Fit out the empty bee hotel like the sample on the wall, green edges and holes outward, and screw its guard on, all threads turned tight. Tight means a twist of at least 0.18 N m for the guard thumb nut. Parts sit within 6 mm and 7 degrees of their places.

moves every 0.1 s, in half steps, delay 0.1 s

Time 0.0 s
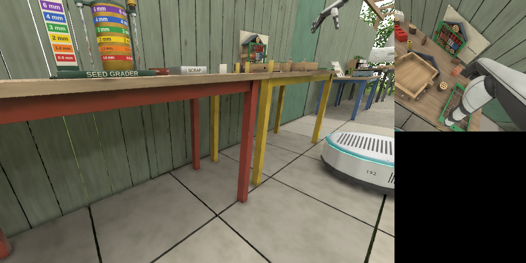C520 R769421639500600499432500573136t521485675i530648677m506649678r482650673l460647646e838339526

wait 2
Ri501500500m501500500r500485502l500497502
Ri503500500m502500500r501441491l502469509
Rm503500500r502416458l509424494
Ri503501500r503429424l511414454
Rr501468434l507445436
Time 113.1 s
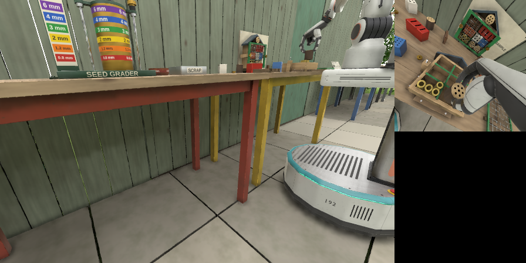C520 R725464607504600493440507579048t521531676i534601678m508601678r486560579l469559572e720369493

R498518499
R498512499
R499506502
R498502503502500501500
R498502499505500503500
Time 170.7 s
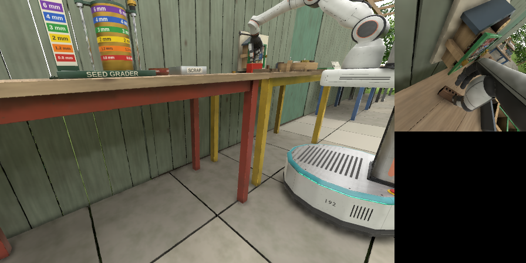C520 R626478649500600499546501589031t522540677i534593678m509593678r486557594l469555585e676400534

R502536497
R501528498
R501516498
hold
R501496498
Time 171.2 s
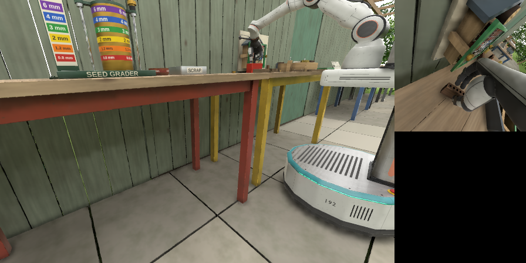C520 R626485649499600499547501588031t522540677i534593678m509593678r486557594l469555585e675401535

hold
Rt500504500i500498500m500497500
Rt500506500i500495500m500495500
hold
Rt500505500i500495500m500495500
Rt500504500i500495500m500495500
Rt500504500i500495500m500495500
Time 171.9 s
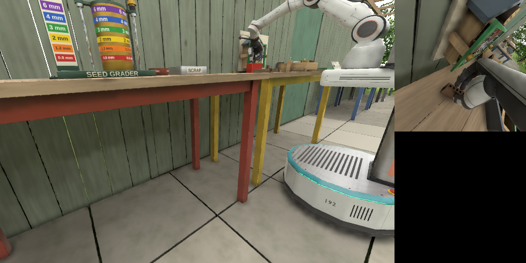C520 R626485649499600499547501588020t522546677i534587678m509588678r486557594l469555585e675401535

Rt499500500i500495500m500499500
Rt500511497i499496499m499496498r500500499l501500498
Rt502522492i498492496m499491495r500500496l501500496
Rt504531488i497488495m499487494
R501494498i498487495r500500496l501501496
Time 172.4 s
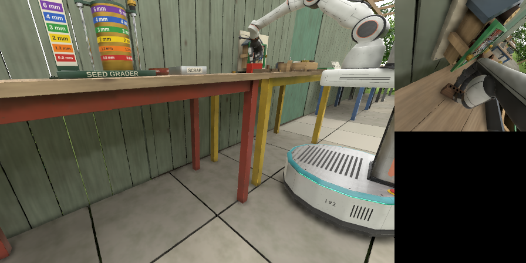C520 R626485649499600499547501588014t521549677i534584678m509585678r486557592l470555583e675401535

R504470498t503528490i498485495m499486494r500500496l501501496
R509444494502496501500t503527490r500500496
R526424487502488501500r500501496l500501497
R545420478500478500500r500501496l500501497
R562428471500470500500
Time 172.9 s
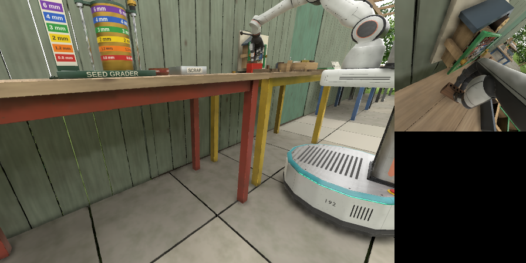C520 R627477648498600500545501589013t522550676i534584678m508584678r486557586l470556578e679396532

R571446465500466503500r500501496l500501497
R575466463500464503500
R574478464499464502500
R574486464499464502500r499502498l500501498
R573490463500462503500
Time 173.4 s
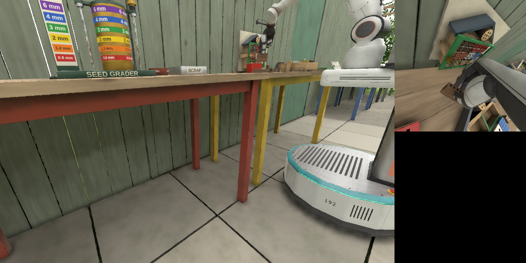C520 R647463639497600500513501599013t522550676i534584678m508584677r486558581l469558573e697378515

R575494463499462502500
R574496464499464502500
R573498466499466502500
R570498466499466502500
R569500465496466502500
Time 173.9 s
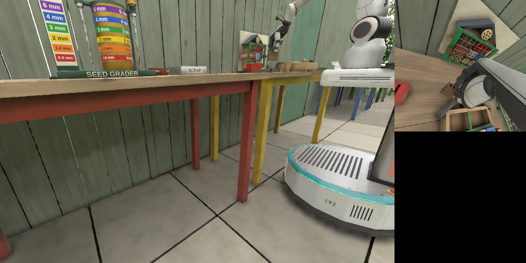C520 R666461629496600499478500598013t522550676i534584678m508584677r486560579l469559572e709371502

R567500467496466502500
R566498469496466502500
R567498467496466502500
R558500470498470503500
R543500477499476502500
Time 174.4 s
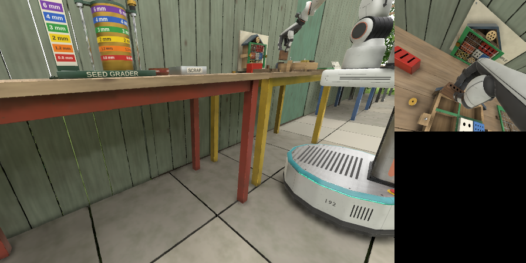C520 R684461621494600497449499586013t522550676i534584678m508584677r486560579l469559572e715370497

R525498486497486500500
R509498494
R501500498
hold
hold
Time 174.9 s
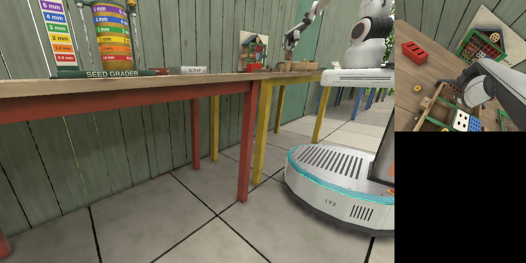C520 R690461617494600497439499579013t522550676i534584678m508584677r486560579l469559572e717370497

hold
hold
R498500499
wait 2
R501500498
R503510500502498501500t502527490i497485494r500502500
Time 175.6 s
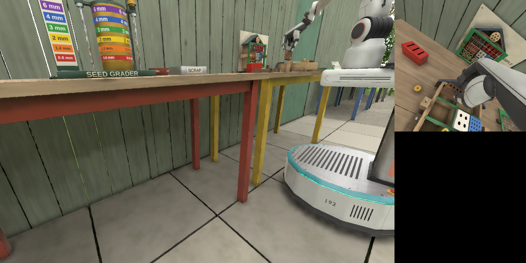C520 R690462617494600496439499579013t522550676i534584678m508584677r486560579l469559572e716370498

R503520500504496501500
R503524500
R501522498
R501518498
R501512498
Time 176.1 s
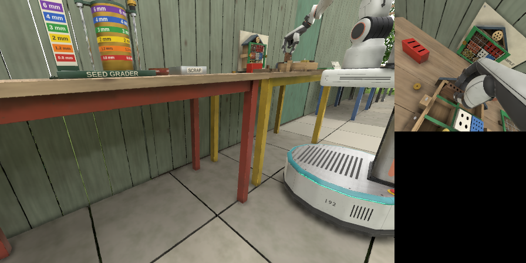C520 R690467618494600498438498578013t521550676i533584678m508584677r486561580l469559572e717370499

R503506500
R504502501
R502502501501500498500
R497504498505500496500
R495506494506498495500
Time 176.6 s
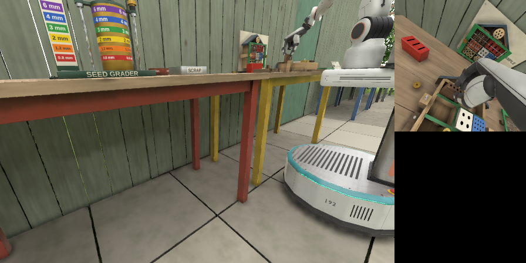C520 R691469618494600498438498578013t521550676i533584678m508584677r486561580l469559572e717370500

R497504490505500493500
R499502494503500495500
hold
hold
hold
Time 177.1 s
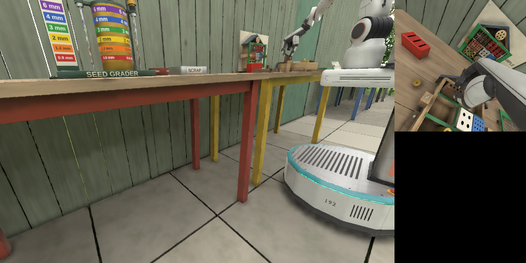C520 R691470617498600501437498578013t521550676i533584678m508584678r486561580l469559572e716370497

R500518497
R501536496499500502500
R502546494
R505542493
R503532492
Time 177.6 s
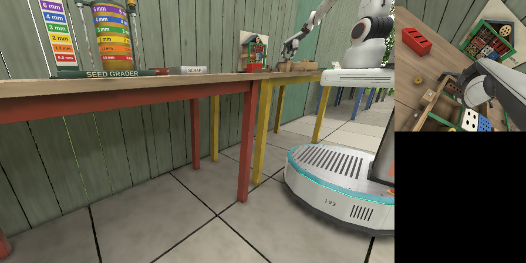C520 R691478616497600501437498578013t521550676i533584678m508584677r486561580l469559572e716370500

R502518497
R501510498
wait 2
Rt501514496i499492498m500493497
Rt500499500i500499500m500499500
Ri500501500m500501500
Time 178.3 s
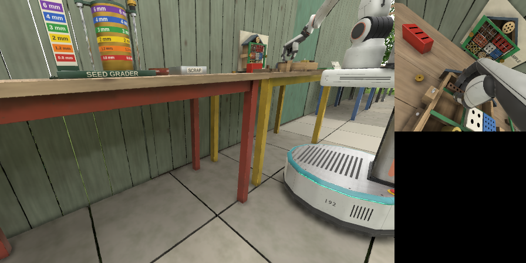C520 R691482616497600501438498578014t522549676i533585678m508584677r486561580l469559572e716371501

Rt500499500i500502500m500502500
Rt500499500i500502500m500502500
Rt500498500i500502500m500502500
Rm500502500
Rm500501500
R498488499
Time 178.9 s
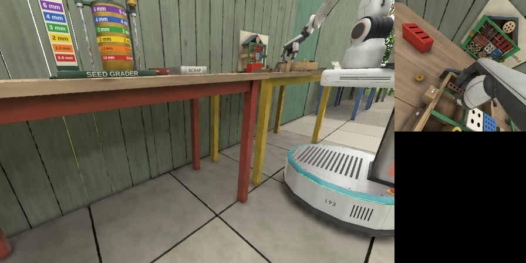C520 R691482616497600501438498578021t521546676i534588678m508588678r486561580l469559572e716371502

R500470497t500499500r500498503l501498503
R501452498r500497505l500498504
R501442498t500498500i500501500m500501500r500497510l501497508
R500442500l500499506
R500450500l501499504
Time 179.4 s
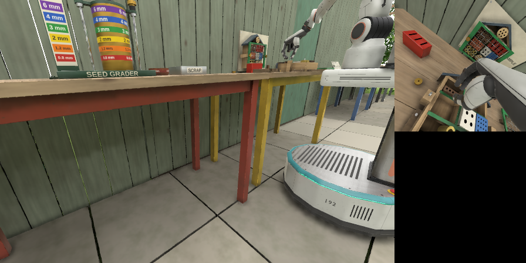C520 R691472616497600501437497578023t521544676i534589678m508589678r486558587l469556578e716370498

R501468498r500500503l501500502
R501484498r500500503l501500502
Rl501500502
Rm501500500r500499502l500500503
hold
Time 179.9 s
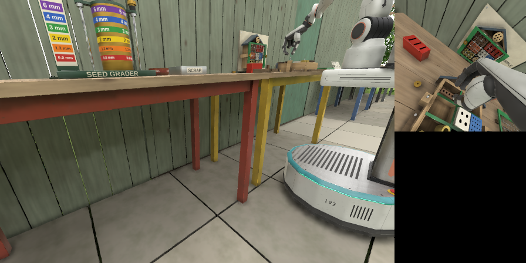C520 R691466616497600501437498578024t521544676i534589678m508589678r486558592l470556582e716369495

Rt500498501i500503501m500499500
Rt500486503i499518504m499489492
Rt500465503i498539503m498474466
Rt500455500i493545499m499475445
Rt501457497i490539495m501485446
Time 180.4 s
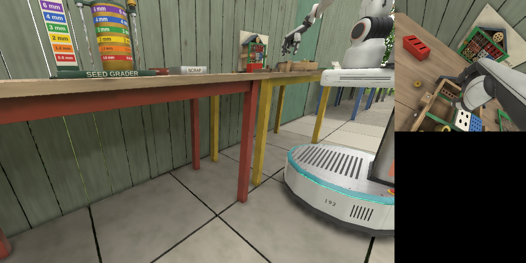C520 R691466616497600501437498578051t521520680i532618682m507568655r486557594l469556584e716369495

Rt501473496i492522495m502498464
Rt500486497i494510497
Rm500501493
hold
B500498500
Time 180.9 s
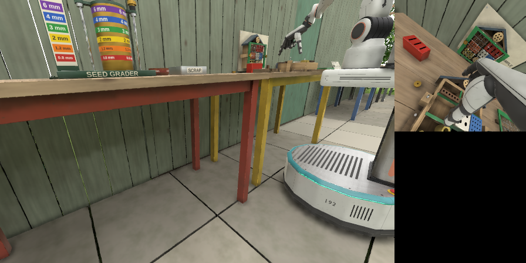C520 R691466616497600501437498578099t522484675i521649676m509561606r486557594l469556584e716369495

B499492500
B499483500
B498473500
R502500501 B497465499
B496457499
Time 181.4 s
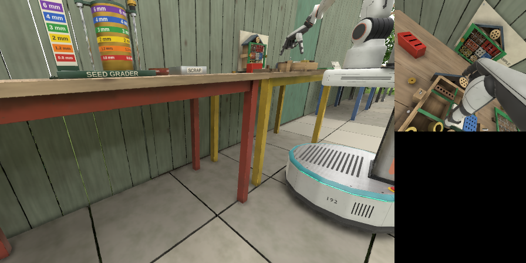C520 R698466621498600501437498578100t521484675i521648676m509562606r486557594l469556584e722369499

B496450499
B496444500
B495439500
B495436499
B495433499
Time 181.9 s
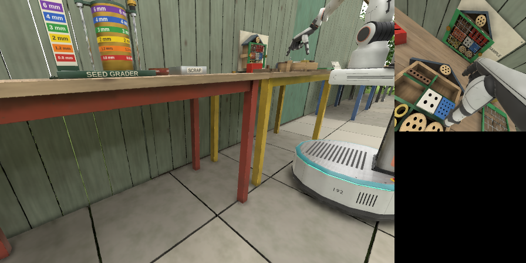C520 R721466640497600501438498578100t521484675i521648676m509562606r486557594l469556584e744369517

B495431499
B494430499
B494431499
B494434499
B495438499
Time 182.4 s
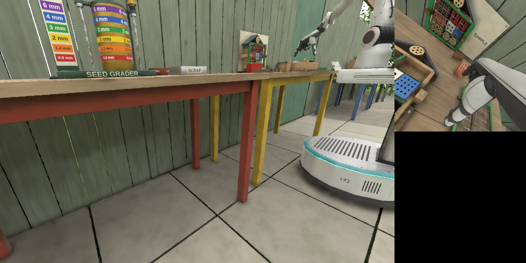C520 R752466663497600501438498578100t521484675i521648676m509562606r486557594l469556584e773369540

B496441500
B496447500
B496454499
B497462499
B498470500
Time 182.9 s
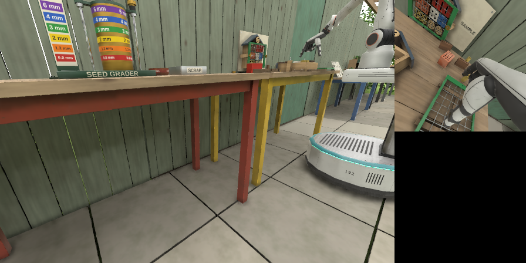C520 R775466681497600501438498579100t521484675i521648676m509562606r486557594l469556584e798369559

B499478500
B499486500
hold
hold
hold
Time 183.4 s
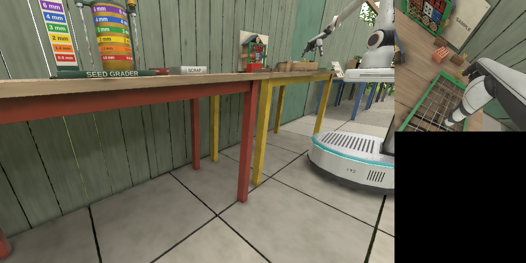C520 R782466686497600501438498578100t521484675i521648676m509562606r486557594l469556584e806369565

hold
hold
R489498509500508500500t500509501i500496501
R477498518500518500500t500514502i500491502
R468498529500528500500t500516501i500490501
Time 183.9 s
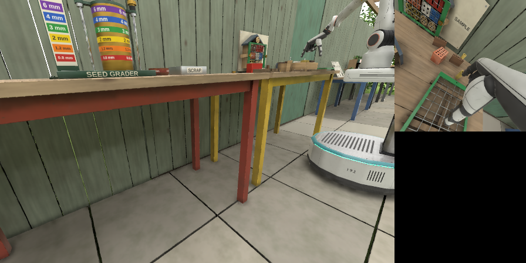C520 R780466687497600501441498581093t521489676i521646677m509562606r486557594l469556584e806369565

R462498537501534498500t500513500i500488500
R458498539501536498500t500504500i500488500
R456496538501534498500t500504500i500494500
R456496538503534500500t500503500
R459496537503534500500t500501500i500498500
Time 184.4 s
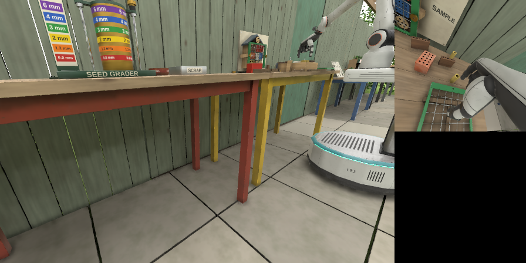C520 R770466697498600500469500595070t522504677i521629678m509562606r486557594l469556584e802370570

R459498537503536500500t500502500i500496500
R458496539503536500500t499500500i500498500
R458496539501536498500
R458498539501536498500i500501500
R458498539501536498500
